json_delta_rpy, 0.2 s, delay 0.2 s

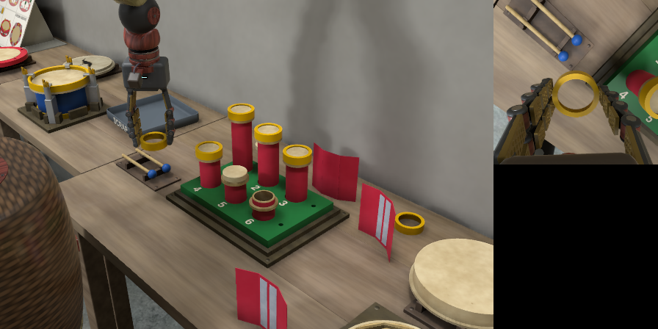R 464 198 152, 0 1 -100, 79 -61 -1, 60. Base. Camera 12 -890 732, 47 73 -50, 83 -55 -2

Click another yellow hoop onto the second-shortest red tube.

{"arm": {"position": {"x": 21.5, "y": -38.0, "z": 11.1}, "rotation": {"roll": 0.0, "pitch": 0.0, "yaw": 2.1}, "grip": 0.39}}
